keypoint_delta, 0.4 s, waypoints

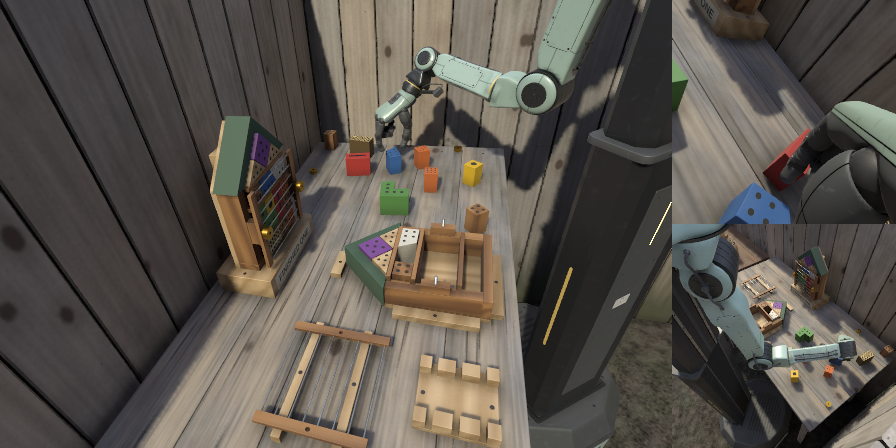R 127 544 1137, 0 100 0, -98 0 -19, 33, tips 20 20 148, 19 92 150, 8 53 90, -13 48 79. Base. Camera 637, -6 59 80, 99 10 0

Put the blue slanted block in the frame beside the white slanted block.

R501529503505499500496500500t500500500i501500499m500500500r500501499 B500500500
